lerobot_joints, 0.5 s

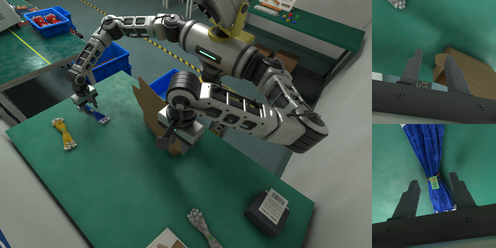R joints 72 64 -99 75 89 -64 -85, 448 -447 32, 0 0 -100, 99 12 0, 46. L joints 102 36 -82 93 101 -105 60, 453 150 340, 0 0 -100, 0 -100 0, 35. Torso joints 442. Base. Camera 668 301 787, -52 -33 -79, -63 77 9
{"right_j1.pos": 72.2, "right_j2.pos": 63.8, "right_j3.pos": -98.8, "right_j4.pos": 74.6, "right_j5.pos": 88.9, "right_j6.pos": -64.1, "right_j7.pos": -85.5, "right_grip.pos": 42, "left_j1.pos": 102.5, "left_j2.pos": 35.6, "left_j3.pos": -82.0, "left_j4.pos": 93.5, "left_j5.pos": 101.2, "left_j6.pos": -104.6, "left_j7.pos": 60.0, "left_grip.pos": 32, "t1.pos": 442.0, "forward.pos": 0.0, "left.pos": 0.0, "turn_left.pos": 0.0}

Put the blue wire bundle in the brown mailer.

{"right_j1.pos": 69.9, "right_j2.pos": 62.1, "right_j3.pos": -98.8, "right_j4.pos": 71.9, "right_j5.pos": 89.1, "right_j6.pos": -61.8, "right_j7.pos": -86.4, "right_grip.pos": 42, "left_j1.pos": 102.4, "left_j2.pos": 35.6, "left_j3.pos": -82.0, "left_j4.pos": 93.4, "left_j5.pos": 101.2, "left_j6.pos": -104.6, "left_j7.pos": 60.0, "left_grip.pos": 32, "t1.pos": 442.0, "forward.pos": -0.3, "left.pos": 0.0, "turn_left.pos": 0.0}
